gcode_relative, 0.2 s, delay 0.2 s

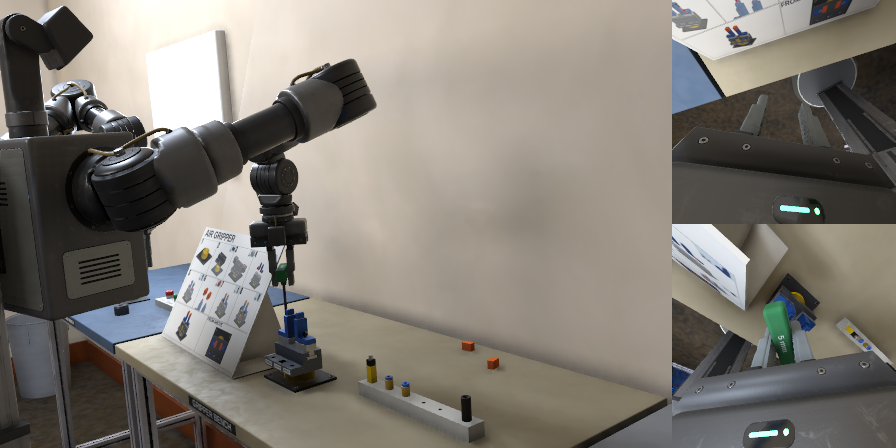R 460 -155 202, 1 0 -100, 60 -80 0, 21. L 370 183 227, 0 0 -100, -71 -70 0, 44. Base. Camera -523 -1140 500, 76 64 -14, 64 -77 -7

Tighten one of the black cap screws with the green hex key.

T1 G91 G1 X0.1 Y-0.8 Z4.4 A0.0 B0.0 C0.0 S0.0
